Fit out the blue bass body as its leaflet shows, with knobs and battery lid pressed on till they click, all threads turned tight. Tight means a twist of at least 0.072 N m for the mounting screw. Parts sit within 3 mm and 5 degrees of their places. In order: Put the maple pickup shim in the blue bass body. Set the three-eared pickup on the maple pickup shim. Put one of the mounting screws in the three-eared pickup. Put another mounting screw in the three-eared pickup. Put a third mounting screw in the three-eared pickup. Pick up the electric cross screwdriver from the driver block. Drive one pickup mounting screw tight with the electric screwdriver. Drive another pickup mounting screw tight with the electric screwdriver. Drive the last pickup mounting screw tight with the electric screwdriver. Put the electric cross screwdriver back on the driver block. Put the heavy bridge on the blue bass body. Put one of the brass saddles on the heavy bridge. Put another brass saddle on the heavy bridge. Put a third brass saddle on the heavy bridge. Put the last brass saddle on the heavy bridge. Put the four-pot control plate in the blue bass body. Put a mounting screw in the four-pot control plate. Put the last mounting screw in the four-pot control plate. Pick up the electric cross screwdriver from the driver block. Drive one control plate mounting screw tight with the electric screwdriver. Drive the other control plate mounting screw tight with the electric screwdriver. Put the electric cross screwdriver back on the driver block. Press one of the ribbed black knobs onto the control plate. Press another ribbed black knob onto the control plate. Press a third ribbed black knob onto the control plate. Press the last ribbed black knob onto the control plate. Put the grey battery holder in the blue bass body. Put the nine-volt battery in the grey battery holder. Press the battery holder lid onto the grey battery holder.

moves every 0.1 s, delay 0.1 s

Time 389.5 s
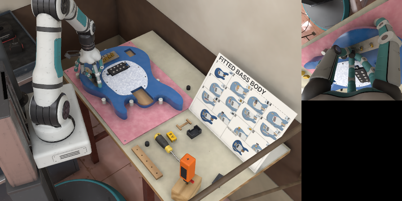C548 R422820582501599487570509571014t500485646i590471645m509513646r491512647l410471645e411683522

hold
R500500499
hold
hold
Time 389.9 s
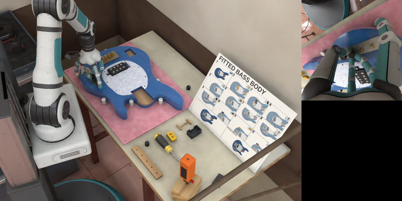C548 R422821582501599487570509571014t500485646i590471645m509513646r491512647l411471645e411683523

Rt500503498m498497498r503497498
Rt500501500m500499500r500499500
Rt500499500m500501500r500501500
Rm500501500r499501500
Rt500499499
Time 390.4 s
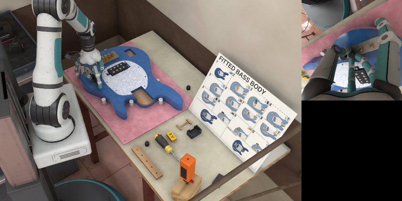C548 R422821582501599487570509571017t500484647i590471645m509514647r490513647l410471645e411683523

Rm501501500r499501500
Rt500497500m502503500r498502500
hold
Ri509497496m501501500r499502500l491497496
